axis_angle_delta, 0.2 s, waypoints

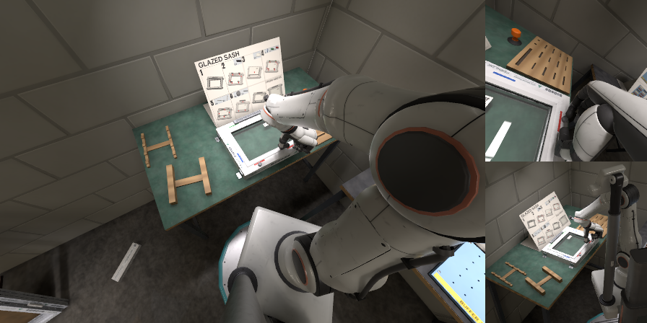R 477 111 59, -2 5 -100, 54 -84 -5, 12, tips 24 43 155, 25 91 156, 9 61 105, -14 57 94, -31 56 84. Base. Camera 3 178 698, 46 15 -87, 32 -95 0

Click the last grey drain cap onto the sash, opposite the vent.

position: -0.1 0.1 -0.8; rotation: 0.45 0.87 0.21 0.2; gripper: 1.2; thumb: 0.0 0.0 0.0; index: 0.0 -0.1 0.0; middle: 0.0 0.0 0.0; ring: 0.0 0.0 -0.1; little: 0.0 0.0 0.0
base: 0.0 0.0 0.0
